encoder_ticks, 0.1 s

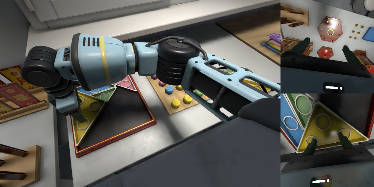R joints 113 -3 -85 77 79 -93 -12, 493 88 46, 0 0 -100, -100 -2 0, 71. L joints 35 113 12 89 114 -102 4, 405 561 307, 0 0 -100, 0 100 0, 110. Torso joints 306. Base. Head -23 55. Camera 212 -28 455, 53 -22 -82, -39 -92 0
3336,2019,1084,2928,2944,986,1914,71,2446,3338,2181,3066,3343,883,2096,110,306,0,0,2048,1787,2673

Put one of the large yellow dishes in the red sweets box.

3323,2018,1077,2924,2933,996,1912,65,2447,3338,2181,3066,3343,883,2096,110,306,0,0,2048,1788,2673
